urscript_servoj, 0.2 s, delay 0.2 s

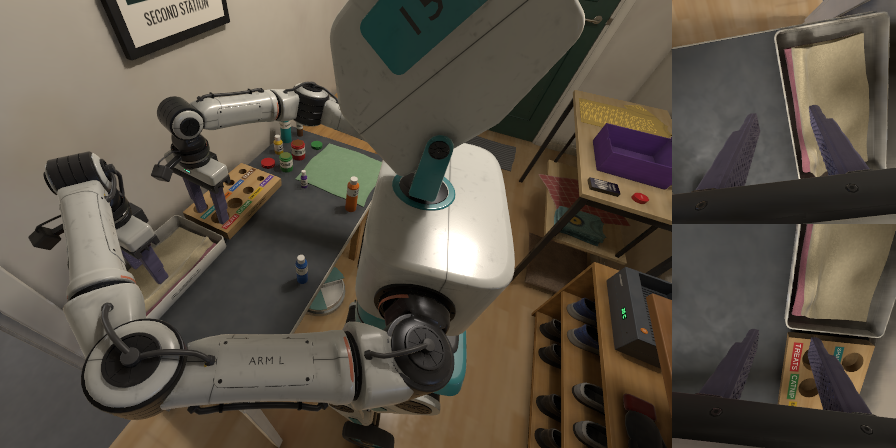R joints 98 9 -81 68 91 -101 -18, 531 -26 168, 5 -2 -100, 97 -22 5, 59. L joints 102 25 -90 69 -83 96 -59, 572 159 168, 5 -1 -100, 97 -22 5, 59. Torso joints 342. Base. Camera 127 398 728, 14 -64 -75, -96 -26 5
servoj([1.7095, 0.1498, -1.4182, 1.1878, 1.5812, -1.7712, -0.3055]) # right
rq_move(138) # right
servoj([1.7836, 0.4351, -1.5696, 1.1956, -1.4502, 1.6791, -1.0252]) # left
rq_move(138) # left
set_torso([0.342])
set_base([0.000, 0.000, 0.0000])

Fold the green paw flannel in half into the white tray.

servoj([1.7090, 0.1559, -1.4171, 1.1951, 1.5813, -1.7716, -0.3038]) # right
servoj([1.7834, 0.4298, -1.5698, 1.1903, -1.4507, 1.6790, -1.0256]) # left
set_base([0.000, 0.000, -0.1376])
